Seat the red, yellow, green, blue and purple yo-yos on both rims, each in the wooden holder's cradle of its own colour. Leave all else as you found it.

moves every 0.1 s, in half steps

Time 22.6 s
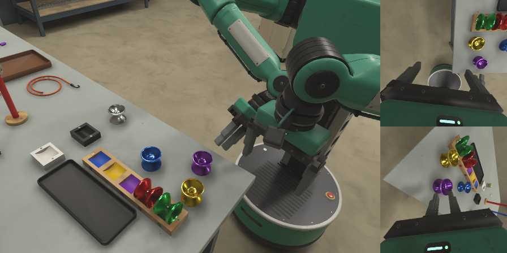C541 R530624375436572472431430479024e515542458 L546595331500600500435500576110e639552322

R516516512511496519500
R507512508
R502504503
hold
hold
R485512497
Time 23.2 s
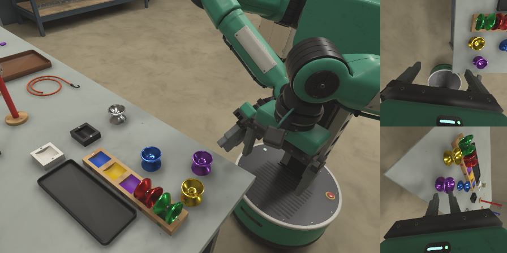C541 R531626376432568474436427476024e518543454 L546595332500600500435500576110e639552322

R469526490e498516497
R464534488
R465530487
R473526492
R481518495
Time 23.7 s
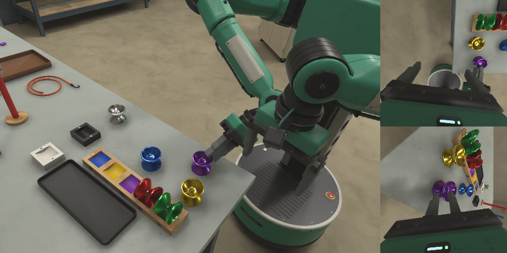C541 R523634373432569474436427476024e517547454 L546595331500600500435500576110e639552322

R492508498
hold
R501498502
hold
R501498502500500500476
hold
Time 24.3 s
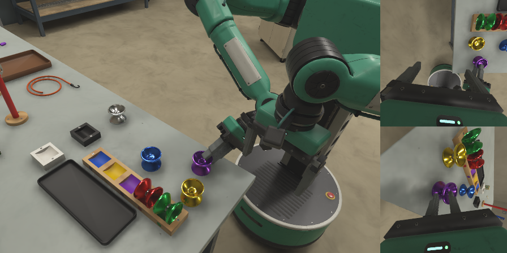C541 R522635373432569474436427476018e517548454 L546595332500600500435500576110e639552322

R501498502
hold
R501496502
R501478502495502496500
R499456503492502490500
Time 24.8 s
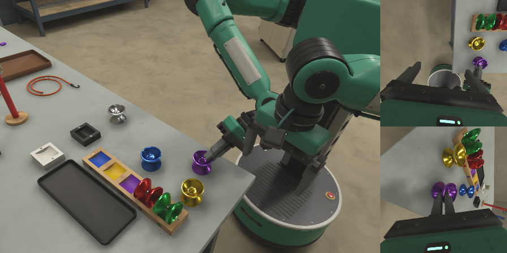C541 R522634373433569474435428477007e516548454 L546595331500600500435500576110e639552322

R497434504489504481500
R496420505484506472500
R495410503483506469500
R491408500483506469500e480470563
R484408495483508469500
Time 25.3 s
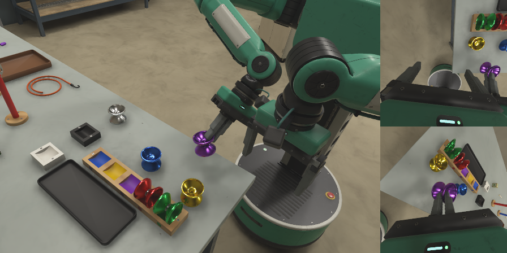C541 R520613373449579467419443489007e510540470 L546595332500600500435500576110e639551322

R473412492483508469500
R456428486483506469500
R439442477483506469500
R427460472483506469500
R421474468483506469500
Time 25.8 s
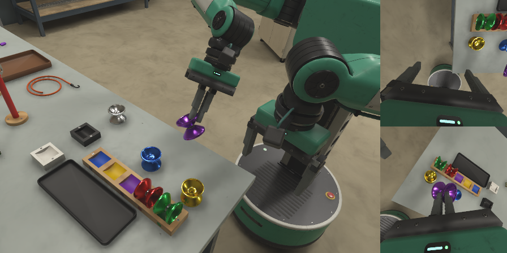C541 R507596368471585457405469502007e506541482 L546595332500600500435500576110e639551322

R418486468482506471500
R418494468482508471500
R418504468481508469500
R418514468483506469500
R424530471483506469500
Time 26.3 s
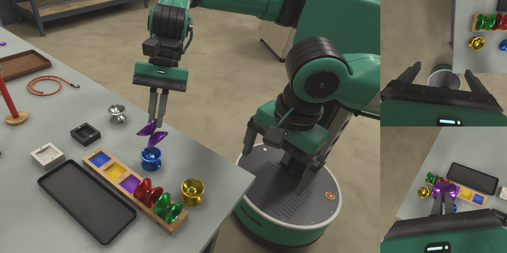C541 R485596359493583445401498510007e504554481 L546595332500600500435500576110e639551322

R435544474481508469500
R454564482482508471500
R472578490482508471500
R487584498483506469500
R495578503484506470500
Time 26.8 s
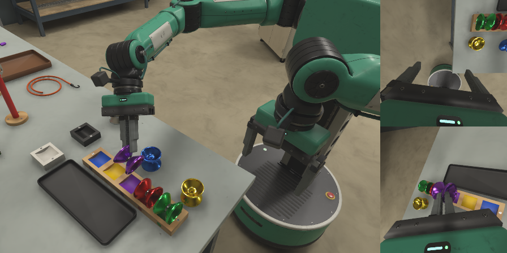C541 R473614355511572432405528515007e504573478 L546595332500600500435500576110e639551322

R499562503486506476500
R501544502489504483500
R503520501
R503504501
R504496503500500500500
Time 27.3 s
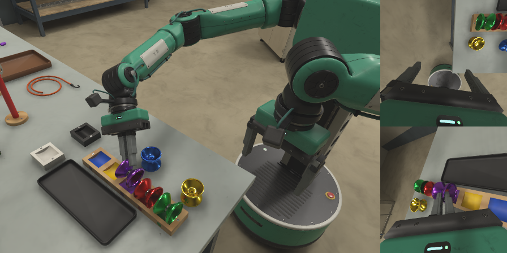C541 R473624355518565426410541515007e505583479 L546595332500600500435500576110e639551322

R504498503
hold
hold
R503504501500502500500
R503510501499502498500
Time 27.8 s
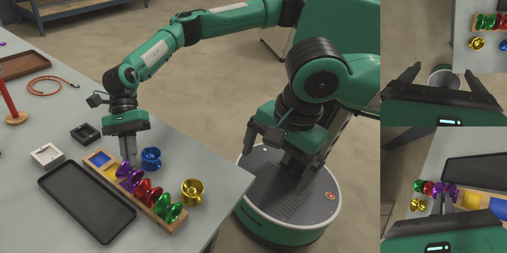C541 R473625355517565426410542516007e505584479 L546595332500600500435500576110e639551322

R503512501
R502510499
R504510500
R506508499496500497500
R503508501493500492500
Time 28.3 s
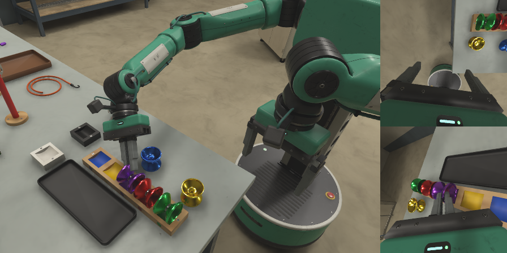C541 R473629354519563425411544515007e505586479 L546595332500600500435500576110e639551322

R498508505490500487500
R497508506488500486500
R497508506490500490500
R499502503494500494500
R501500502
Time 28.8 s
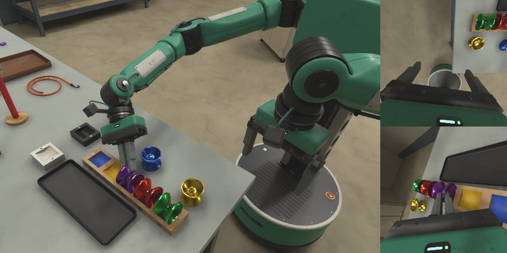C541 R472630355524555420416553511007e507592479 L546595332500600500435500576110e639551322

hold
hold
R501500502500500500517
hold
hold
hold
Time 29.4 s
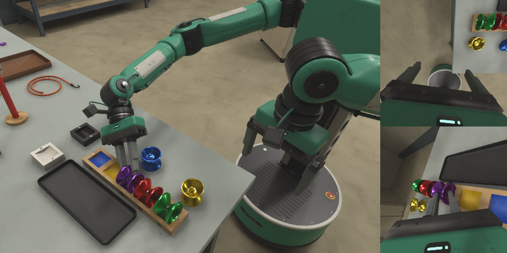C541 R472631355524555420416553511024e507592479 L546595332500600500435500576110e639551322

R501490511501500502500
R500478530501498506500
R511468537502494512500e484476541
R541470532503490521500e481472545
R562478521504486528500e486470540
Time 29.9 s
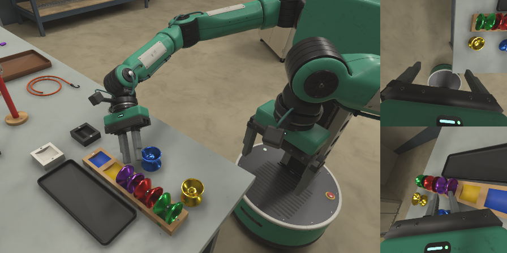C541 R475626361522559422411545508024e503588488 L546595332500600500435500576110e639552322

R568486511506484531500e491472525
R559490504507482533500
R546494500506482536500
R535494501506482536500
R533494502506482536500
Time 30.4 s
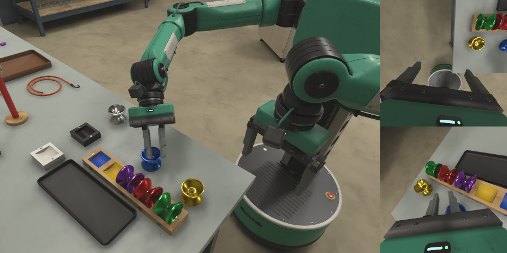C541 R489624362514568428401515495024e501580493 L546595332500600500435500576110e639551322

R532494500505482534500
R532496500505482534500
R532496500506482536500
R532496500506484536500
R534498499505484534500
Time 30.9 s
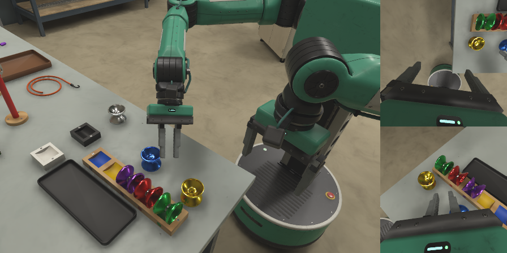C541 R497623362502575433403484479024e501572491 L546595332500600500435500576110e639551322

R532496500505482534500
R532496500506482536500
R532496500506484536500
R534498499506484536500
R531498499505482534500
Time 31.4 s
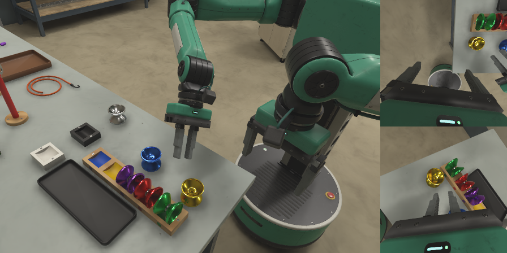C541 R505623362488576436418457464024e501567488 L546595332500600500435500576110e639551322

R532500500505482534500e504478479
R532498500506484536500e505480477
R534498499506484536500e506486474
R531500499506482536500
R531500499505482534500
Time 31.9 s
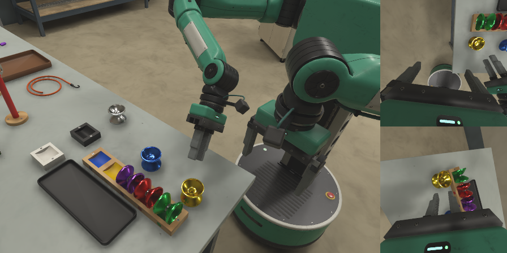C541 R513623361474573437442436449024e502562483 L546595332500600500435500576110e639551322

R533502498505482534500
R525506495506486531500
R515512490505490525500
R505510488502492515500
R502506495
